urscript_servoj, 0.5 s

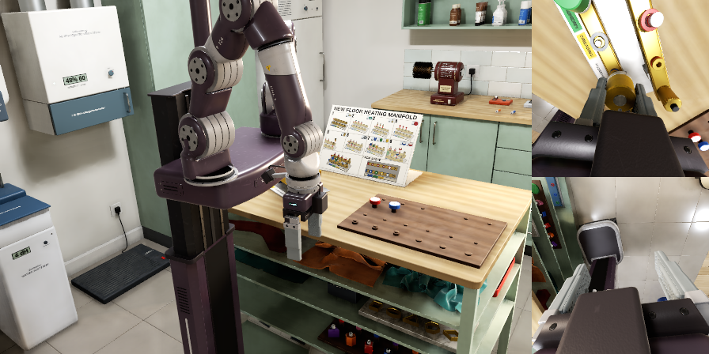R joints 13 19 11 132 0 18 -13, 329 -248 269, 0 0 -100, 0 -100 0, 94. L joints 115 29 43 83 1 22 -1, -107 557 174, -2 6 -100, 91 40 0, 39. Torso joints 904. Base. Camera 693 -1024 759, -46 81 -37, 88 48 -6
servoj([0.2212, 0.3286, 0.1861, 2.3125, 0.0045, 0.3166, -0.2255]) # right
rq_move(0) # right
servoj([1.9996, 0.4986, 0.7428, 1.4414, 0.0138, 0.3908, -0.0250]) # left
rq_move(150) # left
set_torso([0.904])
set_base([0.000, 0.000, 0.0000])

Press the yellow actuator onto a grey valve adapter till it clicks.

servoj([0.2222, 0.3297, 0.1865, 2.3117, 0.0021, 0.3154, -0.2243]) # right
servoj([2.0992, 0.7380, 0.6646, 1.2170, 0.0038, 0.4413, -0.0106]) # left
rq_move(176) # left
set_base([0.000, 0.000, 0.0001])
